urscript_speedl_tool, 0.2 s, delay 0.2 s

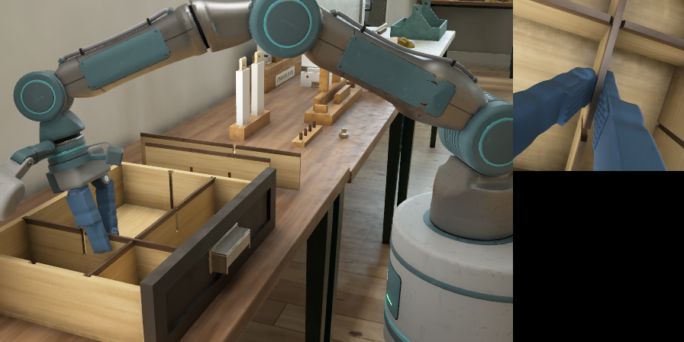R -243 448 858, 30 94 -13, -37 -1 -93, 5. Base. Camera 1328, 0 35 94, 100 0 0

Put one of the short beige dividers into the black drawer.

speedl(in_tool([0.000, 0.005, 0.000, 0.00, 0.00, 0.00]), a=5)
rq_move(184)
set_base([0.000, 0.000, 0.00])
